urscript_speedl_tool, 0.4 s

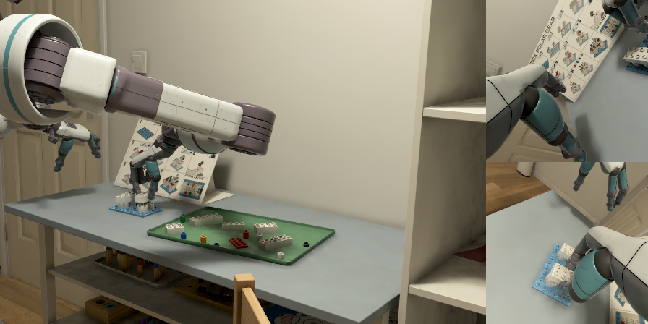R -296 504 1930, 0 100 -1, -85 1 52, 12, tips 21 37 153, 23 82 154, 9 56 79. L -540 426 2050, -11 88 47, -75 24 -62, 119, tips 22 14 152, 30 -130 154, 6 -130 154. Camera 567, 1 20 98, 100 -3 0

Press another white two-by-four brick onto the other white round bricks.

speedl(in_tool([-0.001, 0.001, 0.015, 0.00, 0.00, 0.01]), a=5) # right
rq_move(255) # right
set_thumb([0.000, 0.000, 0.000]) # right
set_index([0.000, 0.000, 0.000]) # right
set_middle([0.000, 0.000, 0.000]) # right
speedl(in_tool([0.000, 0.000, 0.000, 0.00, 0.00, 0.00]), a=5) # left
rq_move(0) # left
set_thumb([0.000, 0.000, 0.000]) # left
set_index([0.000, 0.000, 0.000]) # left
set_middle([0.000, 0.000, 0.000]) # left
